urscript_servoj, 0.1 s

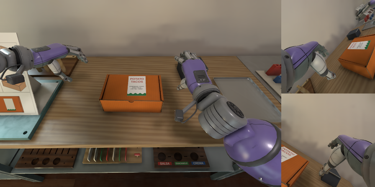R joints 42 44 -35 136 -21 -57 60, 529 -137 1011, 76 8 -64, 64 7 77, 94, tips 15 -7 124, 21 101 126, 4 101 125, -13 102 122. L joints 78 75 -52 112 85 -31 -3, 548 235 1013, 34 -25 -90, -74 53 -43, 73, tips 15 -3 125, 21 -90 125, 4 -90 125, -13 -91 121. Torso joints 421. Base. Head 0 48. Camera 169 0 1301, 67 0 -74, 0 -100 0
servoj([0.7414, 0.7616, -0.6095, 2.3718, -0.3622, -0.9952, 1.0495]) # right
rq_move(7) # right
set_thumb([0.015, -0.007, 0.124]) # right
set_index([0.021, 0.101, 0.126]) # right
set_middle([0.004, 0.101, 0.125]) # right
set_ring([-0.013, 0.102, 0.122]) # right
servoj([1.3566, 1.3080, -0.9074, 1.9603, 1.4774, -0.5450, -0.0610]) # left
rq_move(61) # left
set_thumb([0.015, -0.003, 0.125]) # left
set_index([0.021, -0.090, 0.125]) # left
set_middle([0.004, -0.090, 0.125]) # left
set_ring([-0.013, -0.091, 0.121]) # left
set_torso([0.421])
set_base([0.000, 0.000, 0.0000])
set_head([0.0007, 0.8364])

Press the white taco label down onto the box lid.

servoj([0.7405, 0.7604, -0.6102, 2.3711, -0.3643, -0.9953, 1.0495]) # right
rq_move(5) # right
set_thumb([0.015, -0.007, 0.125]) # right
set_ring([-0.013, 0.101, 0.122]) # right
servoj([1.3575, 1.3057, -0.9086, 1.9603, 1.4737, -0.5488, -0.0604]) # left
rq_move(62) # left
set_index([0.021, -0.091, 0.125]) # left
set_middle([0.004, -0.091, 0.126]) # left
set_base([0.000, 0.000, 0.0001])
